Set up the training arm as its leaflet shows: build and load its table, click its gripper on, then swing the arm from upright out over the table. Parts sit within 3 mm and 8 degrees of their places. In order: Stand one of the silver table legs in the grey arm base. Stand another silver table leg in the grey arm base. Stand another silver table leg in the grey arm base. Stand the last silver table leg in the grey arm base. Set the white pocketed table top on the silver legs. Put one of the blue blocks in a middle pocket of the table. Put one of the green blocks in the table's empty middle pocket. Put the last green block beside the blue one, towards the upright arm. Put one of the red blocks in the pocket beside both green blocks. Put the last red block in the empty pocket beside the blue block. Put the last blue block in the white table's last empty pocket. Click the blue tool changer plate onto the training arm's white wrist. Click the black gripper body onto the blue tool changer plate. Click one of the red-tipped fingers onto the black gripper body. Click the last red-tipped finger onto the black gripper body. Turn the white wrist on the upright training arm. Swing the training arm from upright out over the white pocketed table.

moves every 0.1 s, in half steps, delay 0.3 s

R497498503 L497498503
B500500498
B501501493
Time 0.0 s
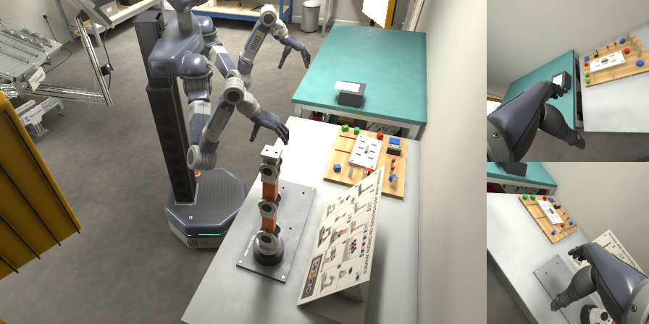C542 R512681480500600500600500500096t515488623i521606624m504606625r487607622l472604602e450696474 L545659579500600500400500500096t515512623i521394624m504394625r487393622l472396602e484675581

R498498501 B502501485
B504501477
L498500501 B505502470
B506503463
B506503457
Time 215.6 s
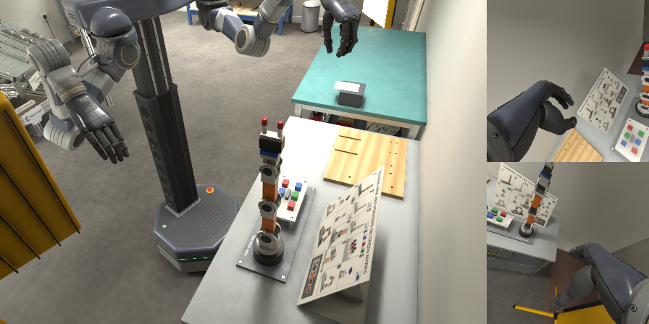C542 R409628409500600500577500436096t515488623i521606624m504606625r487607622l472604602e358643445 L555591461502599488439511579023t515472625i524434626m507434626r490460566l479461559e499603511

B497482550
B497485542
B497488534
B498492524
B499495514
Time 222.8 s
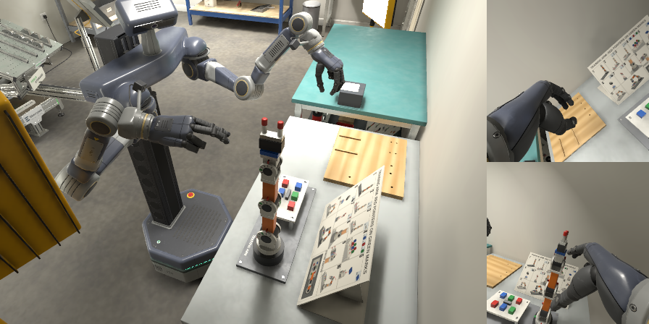C542 R469623406562575523577448463096t515488623i524605624m506606625r490540567l479539560e371661413 L564643498505599489418511556023t515472625i524434626m507434626r490460566l479461559e495656528

R498494501500502500500
R499488496500504497500
R500482487499506496500e518502493
R499476477498506494500e524506491
R499468470496510493500e530504489
R497462461498512491500e534502488
R497456456501514492500e541502487
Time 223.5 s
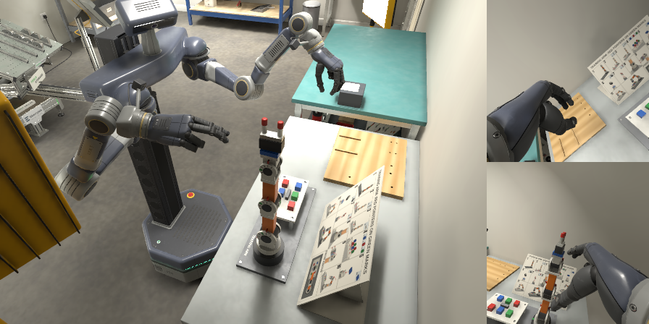C542 R469621403564574520575447460096t515488623i524605624m506606625r490540567l479539560e373661412 L564643498505599489418511556023t515472625i524434626m507434626r490460566l479461559e495656528

R495454447504518489500e544500487
R493456441507520486500e554504487
R490458434510520487500e560502487
R492464427514522486500e566502490
R494474423520522486500e573500492
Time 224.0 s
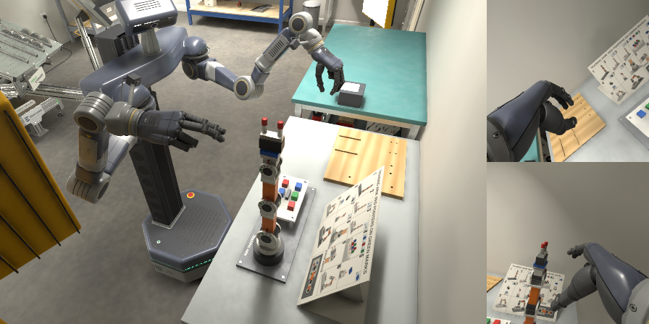C542 R469610389572568512564441450096t515488623i524605624m506606625r490540567l479539560e385661408 L564643498505599489418511556023t515472625i524434626m507434626r490460566l479461559e495656528

R497490420527520488500e579500495
R503508418532518492500e580498499
R511526421537516495500e583502507
R513540430539514497500e583498510
R508546444536510496500e570496510
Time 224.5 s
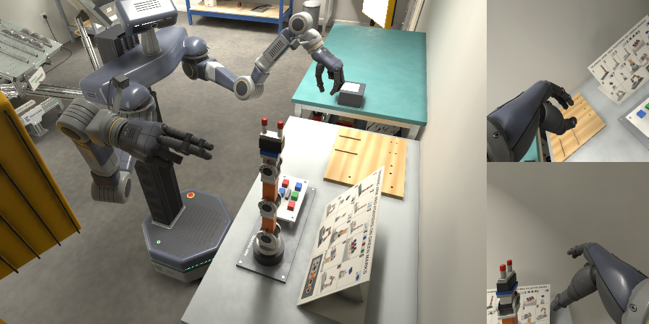C542 R468603368582557510546447429096t515488623i524605624m506606625r490540566l479539560e404661407 L564643498505599489418511556023t515472625i524434626m507434626r490460566l479461559e495656528

R501544458530504499500e560492513
R493542467526500500500e550486514
R494544477524498498500e544488513
R497546484523496497500e543484511
R502544490523492497500e536482512
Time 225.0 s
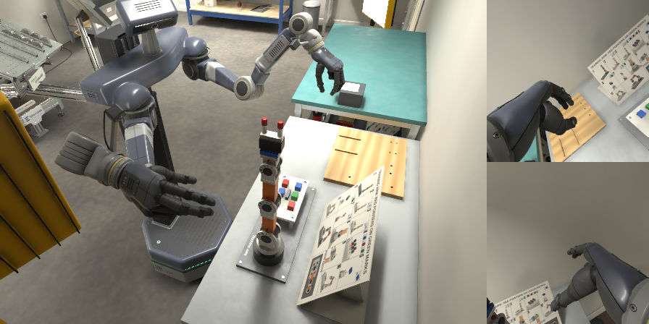C542 R470613352584550520538470413096t515488623i524605624m506606625r490540567l478539560e419660409 L564643498505599489418511556023t515472625i524434626m507434626r490460566l479461559e495656528

R503534495522492495500e530478512
R502530499519492492500e529476513 Le501502502
R504528502519492492500e524474511
R512526508519488492500e523474515
R520528515519486492500e520476512
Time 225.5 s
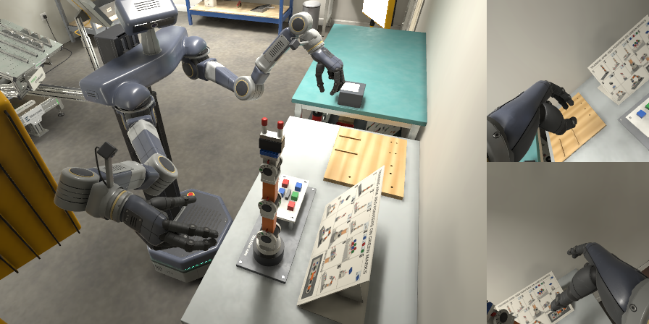C542 R470626347584539537543491410096t515488623i524605624m506606625r490540566l479539560e431654413 L564644498505599489418511556023t515472625i524434626m507434626r490460566l479461559e495656528

R529528523516484492500e522476511
R533524527515482493500e519474513
R539520535515478493500e514474511
R540516540515478493500e514476514
R541512544512478493500e514478511
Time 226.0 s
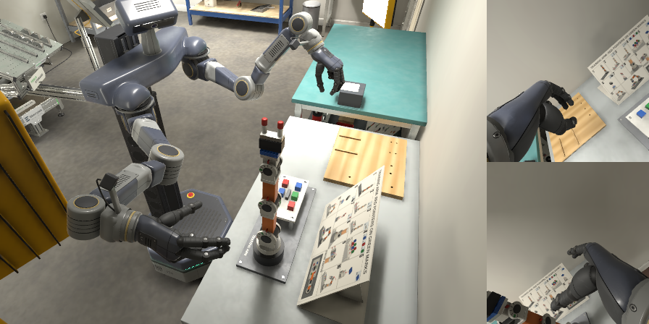C542 R476634351581524553554502416096t515488623i524605624m506606625r490540567l479539560e437647416 L564643498505599489418511556023t515472625i524434626m507434626r490460566l479461559e495656528

R542508548509476492500e512480511
R543504550508476494500e509480508
R541500550506476495500e505482506
R538496549505476493500e503482510
R533494550504478492500e506484508
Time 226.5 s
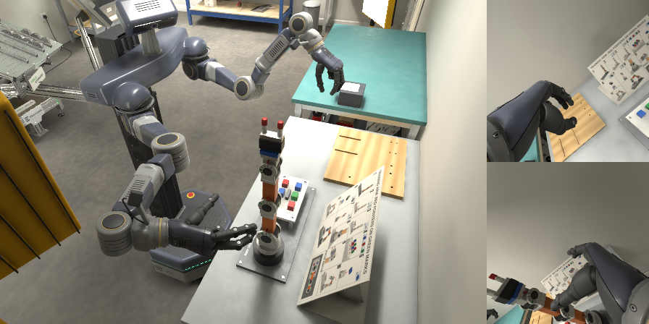C542 R487637363568511572572507431096t515488623i524605624m506606625r490540566l478539560e441641420 L564643498505599489418511556023t515472625i524434626m507434626r490460566l479461559e495656528

R529492548502480493500e506486508
R527490545502482493500e504488505
R524488542501482494500e501492504
R520488538501484494500e500492503
R515490534501488494500e501490502
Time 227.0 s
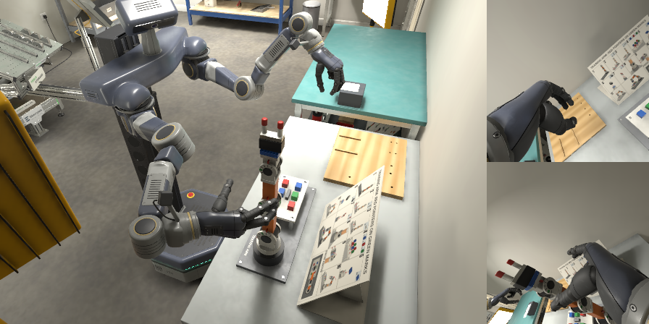C542 R496636376552503585585504447096t515488623i524605624m506606625r490540566l479539560e443636423 L564643498505599489418511556023t515472625i524434626m507434626r490460566l479461559e495656528

R511492530500490497500e503496500
R509492524499492498500
R508492519500492497500
R503496513
R501498507
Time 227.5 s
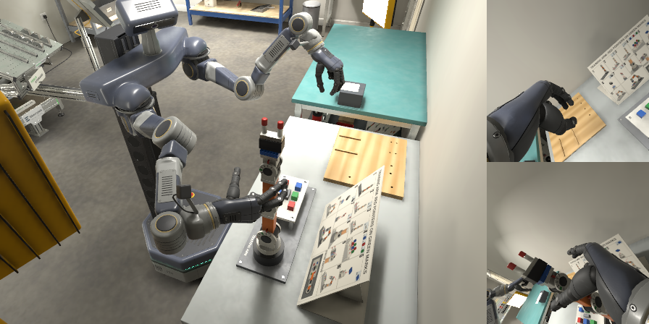C542 R501634384542500591591501458096t515488623i524605624m506606625r490540566l479539560e444633424 L564643498505599489418510556023t515472625i524434626m507434626r490460566l479461559e495656528

hold
hold
hold
R503498523t500505501i500492501m500495500e513484515
R510498541497500500500
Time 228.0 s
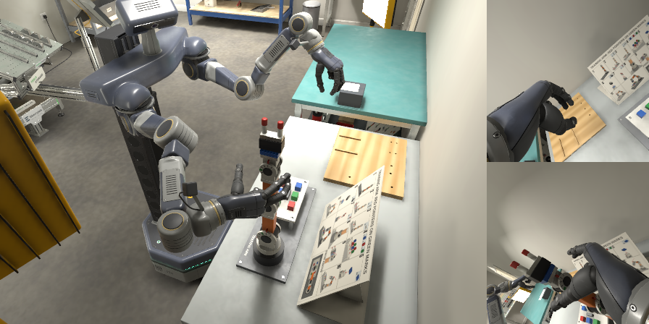C542 R502633386539500592592500461096t515488623i524605624m506606625r490540566l479539560e444633424 L564643498505599489418511556023t515472625i524434626m507434626r490460566l479461559e495656528

R517496553497500500500i500493501m500495500
R519496554t500507500i500495500m500495500
R513498544i500495500m500495500
R507498528t500506500m500495500
R503498513t500506500i500496500m500495500
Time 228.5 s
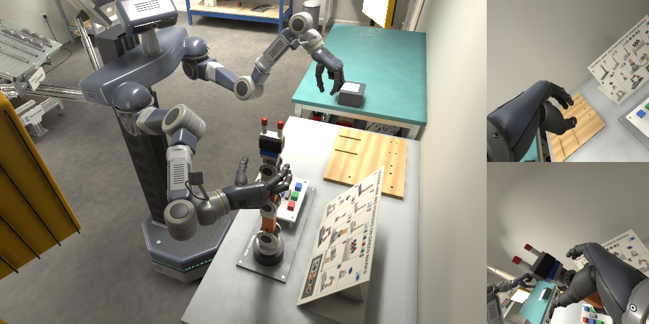C542 R506633396539500592592500461089t515494624i524596626m506600625r490540566l479539560e452627434 L564643499505599489418511556023t515472625i524434626m507434626r490460566l479461559e495656528

Rt500507500i500496500m500495500
Rt500506500i500496500m501495500
Rt500506500i500496500m501495500
Rt500506500i500495500m500495500
Rt500505500m500495500
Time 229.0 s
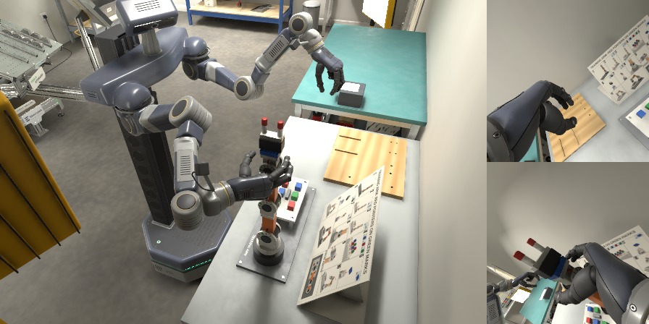C542 R507633399539500592592500461071t515505624i524589626m506592625r490540566l479539560e454626437 L564643498505599489418511556023t515472625i524434626m507434626r490460566l479461559e495656528

Rt500505500i500495500m500495500
Rt500505500i500495500m500495500
Ri500495500m500495500
Rt500504500i500495500m500495500
Rt500504500i500495500m500495500
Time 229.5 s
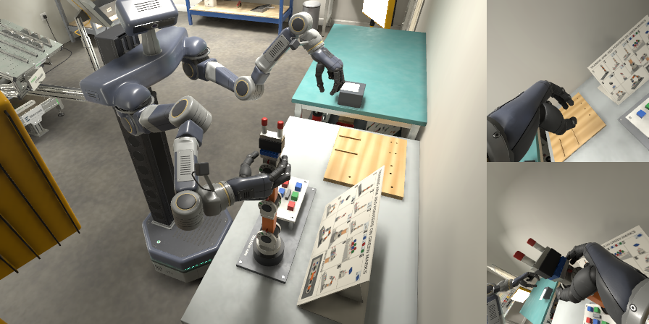C542 R507633399539500592592500461058t515511624i524583626m506585625r490540566l479539560e454626437 L564643498505599489418511556023t515472625i524434626m507434626r490460566l479461559e495656528

Rt500504500i500495500m500495500
Rt500503500i500499500m500495500
Rt500503500i500501500m500495500
Rt500503500i500501500m500495500
Rt500504500m500495500
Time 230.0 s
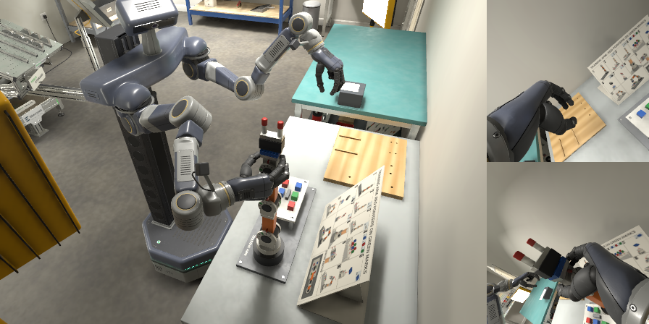C542 R507633399539500592592500461045t515517624i524577626m506578625r490540566l479539560e454626437 L564643498505599489418511556023t515472625i524434626m507434626r490460566l479461559e495656528

Rm500499500
Rt500503501
Rt500503500m500500499
Rt500504500
Rt500505500
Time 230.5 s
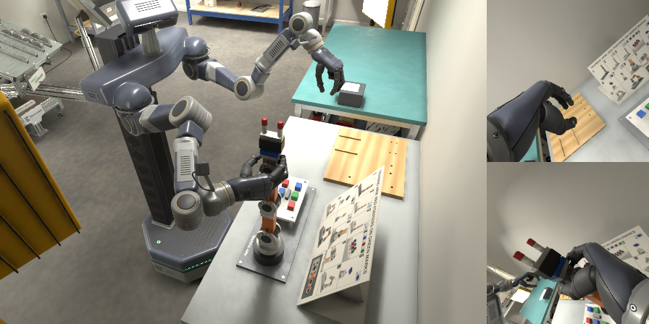C542 R507633399539500592592500461039t515522624i524578626m506574626r490540566l479539560e454626437 L564643498505599489418511556023t515472625i524434626m507434626r490460566l479461559e495656528

hold
Rt500505498i499496499m500497499r500500499
Rt502520494i499488498m500490497r500500497l500500498
Rt503533487i498481496m499483494l501500497
Rt504536485i498480496m499482494r500500497
Rt504533486i498481496r500500497l501501497
Rt503526491i499486497m500487496r500500497
Rr500500497l500500498e509518498
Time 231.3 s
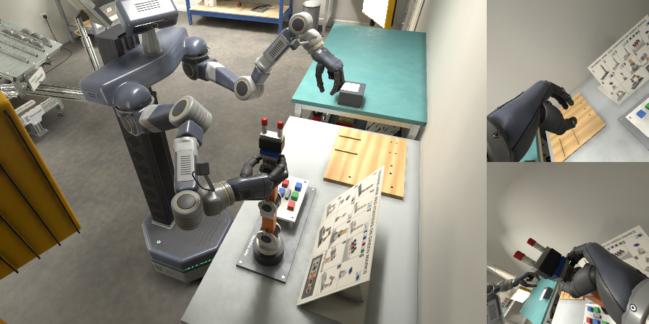C542 R507633399539500592592500461032t515527624i523576625m506572624r490540563l479539557e454626437 L564643498505599489418511556023t515472625i524434626m507434626r490460566l479461559e495656528

Rr500500497l500500498
R497500503500510500500t503527490i499485497l500500498e517508517
R494498505500526500500t502526491i499486498r500501497l500501498
R492498506500536500500t503529489i499484497m499486495l500501498
R494498508500538500500t503531487i498481496m499483494
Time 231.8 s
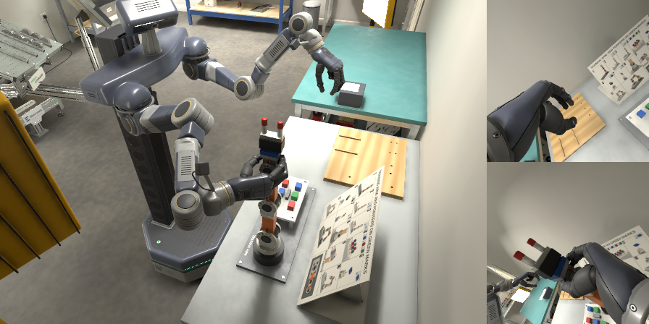C542 R507633399541500591591500459032t515527624i524576625m507572625r491540559l479540554e456628439 L564643498505599489418511556023t515472625i524434626m507434626r490460566l479461559e495656528

R494500508500538500500t504534486i498478495m499480492r499501499l500501499e531496560
R494500508500538500500i498477494m499479491l500501499e535508565
R495500507500540500500t504532487m499478491r499501499e533514566
R495498507500540500500r500502499e526506569
R495498509500540500500e523506572
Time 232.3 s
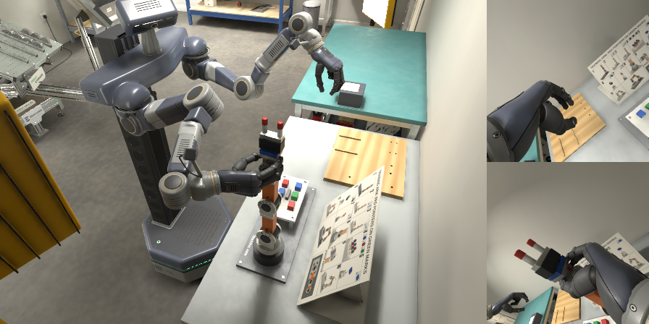C542 R506633400568500573573500432032t515529623i524578626m507574626r490541557l478541552e464625454 L564643498505599489418511556023t515472625i524434626m507434626r490460566l479461559e495656528

R495498509500540500500e525516578
R496500508499540498500e525526578
R496500508499540498500e521534579
R496498508500540500500t504531488i497479495m498480492e514528584
R496498508500540500500t504533486i497477494m498479491
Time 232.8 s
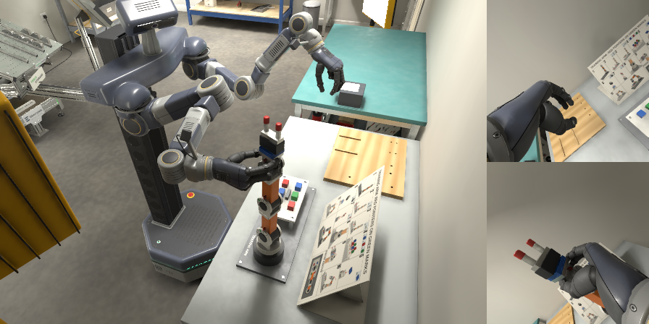C542 R506633400587501549549500413032t515529623i525578626m507574626r490543556l478542551e469627469 L564643498505599489418510556023t515472625i524434626m507434626r490460566l479461559e495656528

R496498508500540500500m499479491
R496500508500540500500
R496500508500540500500t504529489i498480495m500481492
R498500507500540500500t503522493i499483497m499484494
R498500507500540500500e484546585
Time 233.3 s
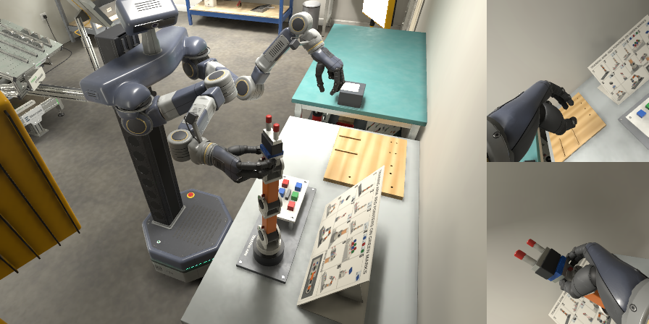C542 R506633401598501517517500402032t515529623i524578626m506574626r490543556l478542551e472633490 L564643499505599489418511556023t515472625i524434626m507434626r490460566l479461559e495656528

R499500508500540500500
R499500508500540500500t503524492i498483496m499483493
R498500507500540500500t504527491i498480496m499481492e469516567
R499500506500542500500t504530489i497478495m499479491e470516558
R499498506499532498500t505533487i498477494m500478490
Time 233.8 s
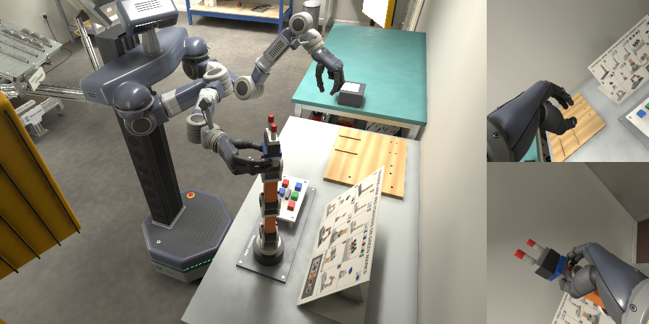C542 R506633402598501480480500402032t515529623i524578626m506574626r490543556l478542551e466641515 L564643499505599489418510556023t515472625i524434626m507434626r490460566l479461559e495656528

R497498503499516498500
Rt505532487
Rt504531488i498479495m499480491
Rt504533486i497478494m498479490
hold
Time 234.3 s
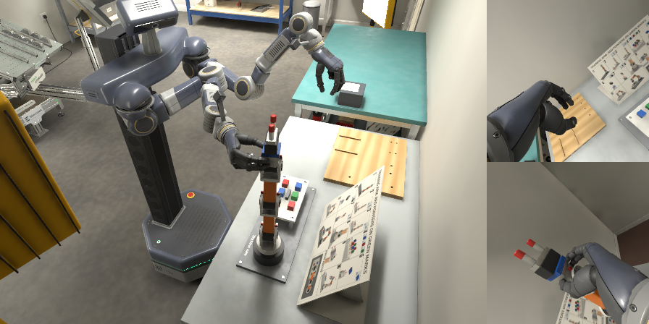C542 R506633402592501462462500408032t516528623i524577626m507573626r490543556l478542551e462644523 L564643498505599489418510556023t515472625i524434626m507434626r490460566l479461559e495656528

Rt504533487m499479491
R496500501500504500500t504525492i499483496m500483493l500500499
Rt504523493i499484497m500484494e505524496
Re509548495
R496498501t503524492m500484493e511562491
Rl500500501e510564484
Rt503523493e507566484
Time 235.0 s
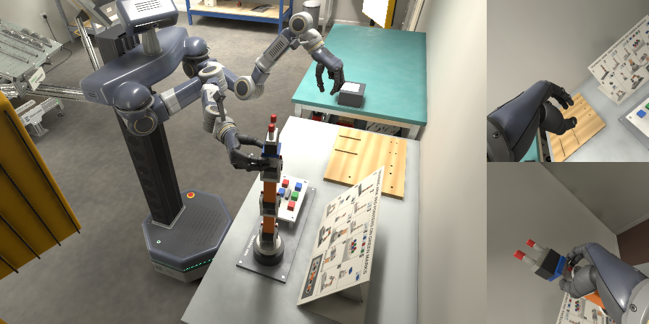C542 R506633402592500462462500408032t515528624i524577626m506573626r490543556l478542550e462646523 L564643499505599489418511556023t515472625i524434626m507434626r490460566l479461559e495656528

Rt504526491i498482496m499483493e507572477
Rt504530489i498480495m499481491l501500500e504576471
Rt505533487i498478495m499479491e502578462
Re499576457
Rt504531488i498479495m499480491e495576450
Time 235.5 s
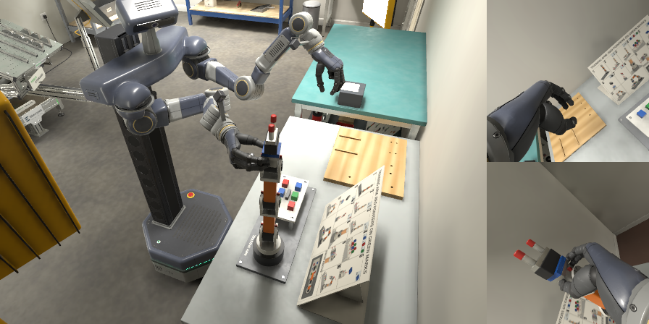C542 R506633402592501461461500408032t515528623i524577626m507573626r490543556l478542551e465665518 L564643499505599489418511556023t515472625i524434626m507434626r490460566l479461559e495656528

R496498501500504500500t505533487i498478495m499479491e491572445
R497498503500514500500e488550466
R498500504500526500500
R499500506500532500500t504529490i498482496m499482492
R501498507500534500500t503523493i498485497m499484494
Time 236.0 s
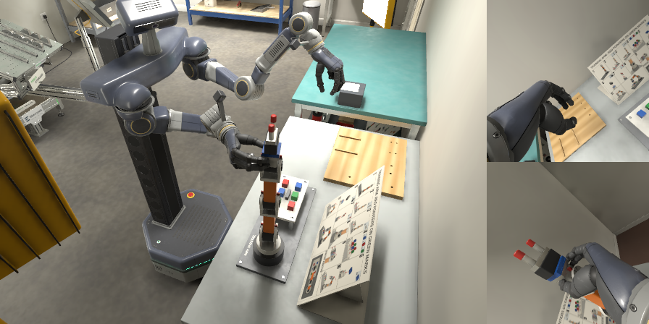C542 R506633402592501461461500408032t515528624i524577626m506573626r490543556l478542551e464686505 L564643499505599489418511556023t515472625i524434626m507434626r490460566l479461559e495656528

R501498507500534500500m499484493
R499498506500532500500t503527491i498482496m499482492
R496498501500510500500
R492498496500486500500t503523493i498484496m499484493
R492498496499484498500t504525492i498483496m499483493
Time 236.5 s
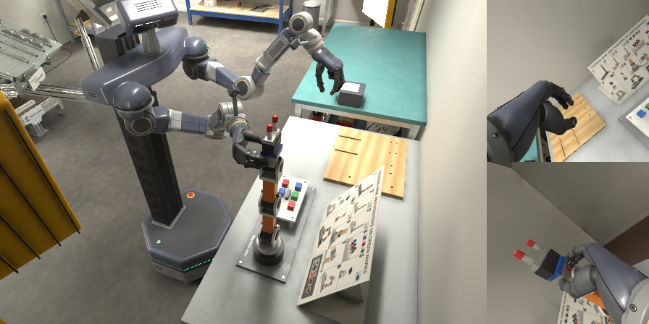C542 R507633403580501440440500420033t515528624i524577626m506573626r490543556l478542551e462687509 L564643499505599489418511556023t515472625i524434626m507434626r490460566l479461559e495656528

Rt504530489i498483496m499483493
R496498501500500500500
hold
Rt505535487i498482496m500482493
Rt505536485i498481495m500481492
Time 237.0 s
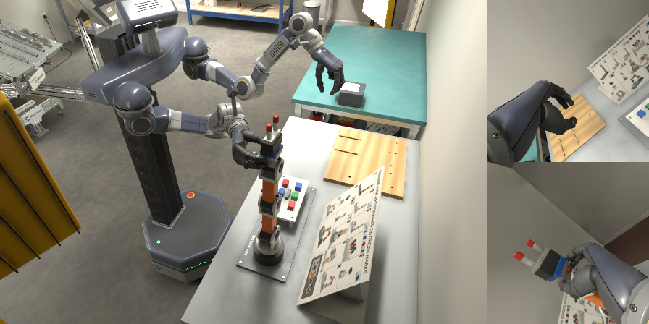C542 R507633403582500442442500418032t515526624i524575625m506571625r490543556l478542551e462687509 L564643499505599489418511556023t515472625i524434626m507434626r490460566l479461559e495656528

hold
R496498501t505535486i499482496m499482492
R494498499t504527491i499486497m500486494
Rt504525492i499487498
R494498499m500487495
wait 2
R493498498500488500500t504530489i498485497m499485494
R492500494500476500500t504534487i498483496m499483493
R491498492500470500500t504530489i498485497m499485494e511496478
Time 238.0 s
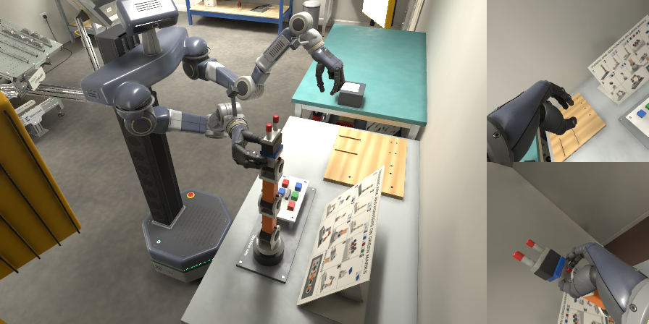C542 R506633403582500443443500418033t515526624i524575625m506571625r490543556l478542551e462686509 L564643499505599489418511556023t515472625i524434626m507434626r490460566l479461559e495656528

R492498494500474500500t504535486i499484496m500485494
R494500499500496500500t505539483i499484496m500485494
R495498504500518500500t505540483
R497498505500518500500m499486496
Rt504540483
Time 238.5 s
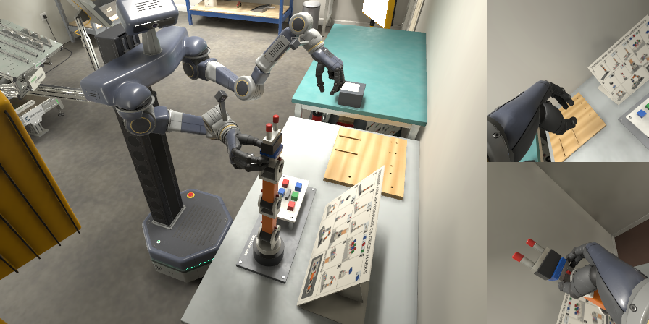C542 R506633402591500459459499409032t516524625i523573625m506569622r490543556l478542551e464686506 L564643499505599489418511556023t515472625i524434626m507434626r490460566l479461559e495656528

hold
hold
R492498496500488500500
R492498494500478500500
R491498492500472500500
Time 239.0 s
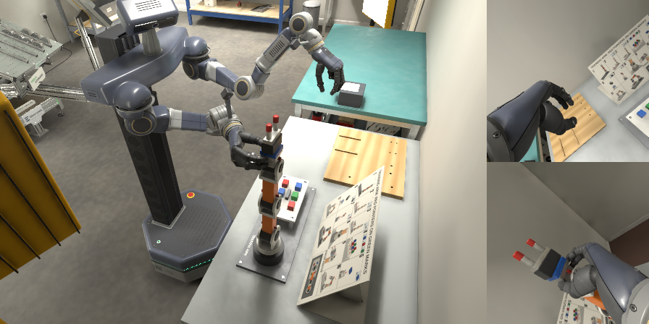C542 R506633402587501450450499413032t516525625i524574625m506570624r490543556l478542551e463684510 L564643499505599489418511556023t515472625i524434626m507434626r490460566l479461559e495656528

R492498494500470500500t504538484
R492498494499470498500
R493498495499470498500
R493498498500480500500
Rm500488497
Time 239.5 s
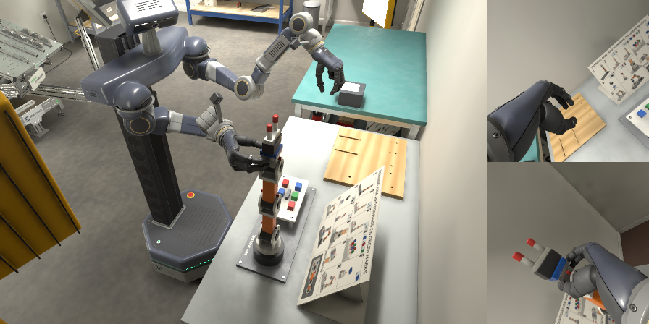C542 R506633401595501469469499405032t516524625i524573624m506569622r490543556l478542551e465686502 L564643499505599489418511556023t515472625i524434626m507434626r490460566l479461559e495656528

hold
hold
R494498502499508498500t503540483
R494498505499520498500
R495498507502526499500t503541482
R497498505497524500500
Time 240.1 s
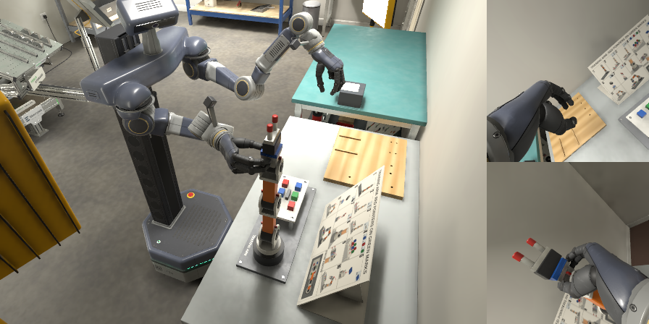C542 R506633401597501477477499403032t516524625i524573624m506568622r490543556l478542551e466687497 L564643499505599489418510556023t515472625i524434626m507434626r490460566l479461559e495656528

R498498507485514504500
R498498507474506509500t503538483i498482496m500484494
R496498508466502512500
R498496510465500514500t500535485i499479495
R499494511465500514500
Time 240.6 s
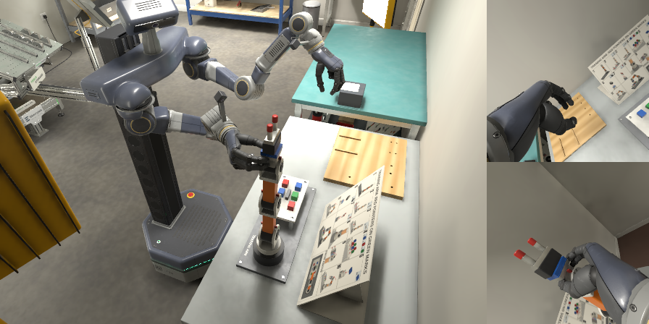C542 R506633402592501460460492409032t517527624i523576625m506571624r490543556l478542551e462690504 L564643499505599489418511556023t515472625i524434626m507434626r490460566l479461559e495656528

R499494514465500514500t495535485
R500496516463500512500
R499496514463500512500
R499496514465500514500t494535485
R500498513465500514500
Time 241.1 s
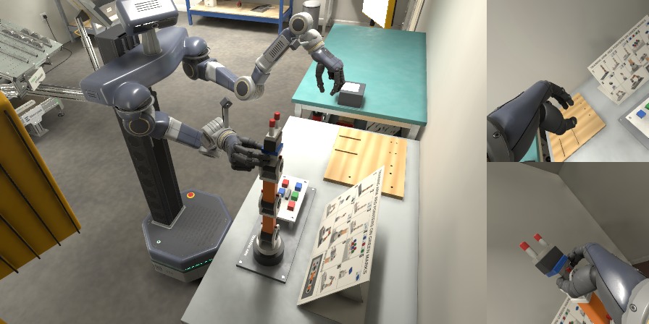C542 R507634403591500459462463415031t521527624i522577626m506570624r490543556l478542551e456702497 L564643498505599489418510556023t515472625i524434626m507434626r490460566l479461559e495656528

R500498513463500512500
R500500513463498512500t494536485
R499500511465498514500
R499500511465500514500
R499502511465500511500t494536484m500485494
